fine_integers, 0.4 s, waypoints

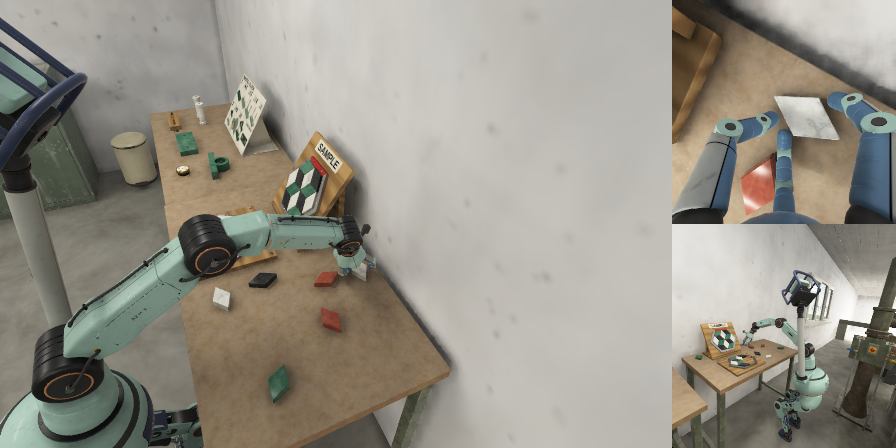R 686 132 27, 28 35 -89, 4 -93 -35, 46, tips 0 -16 147, 54 31 147, -13 8 146. Base. Camera 278 -595 871, 33 70 -63, 91 -41 3
68566,13219,2738,-27459,132,-4093,4599,0,-1555,14682,5379,3099,14652,-1311,798,14629,0,0,0

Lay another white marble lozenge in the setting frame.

68545,13217,1966,-27463,138,-4094,4624,0,-1594,14687,5383,3137,14668,-1388,783,14718,2,14,-1
